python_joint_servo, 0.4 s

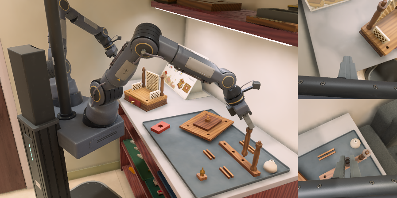R joints 91 23 42 84 143 -30 11, 347 -720 193, 37 -42 -83, -75 -66 0, 10. L joints 13 23 2 99 9 38 109, 528 244 187, 36 -36 -86, -76 -65 -4, 0. Torso joints 540. Base. Camera -566 -1025 707, 67 61 -42, 68 -73 1
right.servo_j([1.585, 0.409, 0.733, 1.474, 2.494, -0.522, 0.185])
right.gripper.move(0.010)
left.servo_j([0.230, 0.399, 0.040, 1.735, 0.150, 0.662, 1.905])
left.gripper.move(0.000)
torso.move(0.540)
base.move(0.000, 0.000, 0.000)

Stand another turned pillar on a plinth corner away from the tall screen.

right.servo_j([1.525, 0.343, 0.694, 1.543, 2.464, -0.512, 0.300])
right.gripper.move(0.000)
